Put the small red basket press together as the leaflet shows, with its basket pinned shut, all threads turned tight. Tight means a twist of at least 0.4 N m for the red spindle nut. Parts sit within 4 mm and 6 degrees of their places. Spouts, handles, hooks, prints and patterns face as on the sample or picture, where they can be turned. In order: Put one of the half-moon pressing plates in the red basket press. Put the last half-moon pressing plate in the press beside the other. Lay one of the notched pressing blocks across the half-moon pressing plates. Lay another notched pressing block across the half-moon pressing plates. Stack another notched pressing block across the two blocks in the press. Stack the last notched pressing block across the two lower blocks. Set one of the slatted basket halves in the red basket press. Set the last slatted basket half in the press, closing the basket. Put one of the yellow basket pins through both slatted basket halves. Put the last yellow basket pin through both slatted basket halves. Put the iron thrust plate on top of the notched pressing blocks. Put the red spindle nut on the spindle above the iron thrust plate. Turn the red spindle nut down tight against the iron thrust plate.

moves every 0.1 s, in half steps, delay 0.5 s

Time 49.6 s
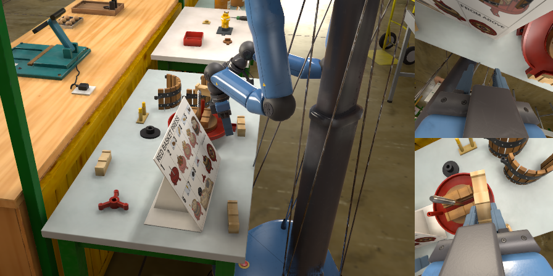C532 R512708672448584517531499595032e621666644 L526718608526596489499512599045e558658550

R501502498
hold
hold
hold
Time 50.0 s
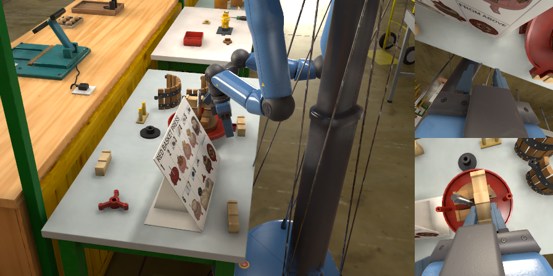C532 R504714662446584508515500599032e615665645 L527719607526596487501513599045e557658549

hold
hold
L500500500
R499498502
hold
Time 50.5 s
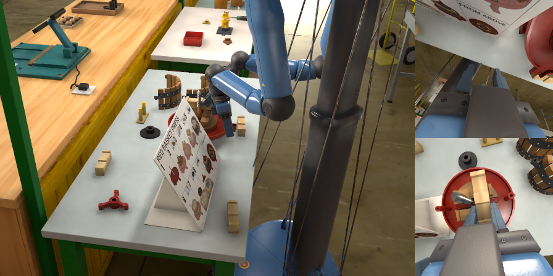C532 R504715662446584508515500599032e615665645 L527719607526596487501513599045e557658549

hold
hold
R503506497500498500500
R506512496
R505516498
